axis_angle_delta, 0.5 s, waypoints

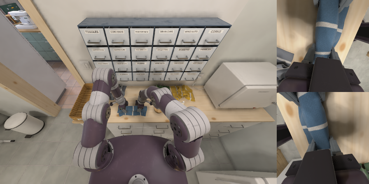R 442 -3 33, 0 17 -98, 100 0 0, 44. L 433 121 35, 0 -15 -99, -100 -1 1, 48. Base. Head 0 52. Camera 20 1 816, 62 0 -78, 0 -100 0

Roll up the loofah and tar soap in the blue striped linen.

right position: 1.2 0.0 4.7; rotation: -0.47 0.69 0.55 0.1; gripper: 4.1
left position: 1.3 -0.2 4.7; rotation: 0.74 0.60 0.30 0.1; gripper: 4.3
base: 0.0 0.0 0.0
head: 0.1 0.0
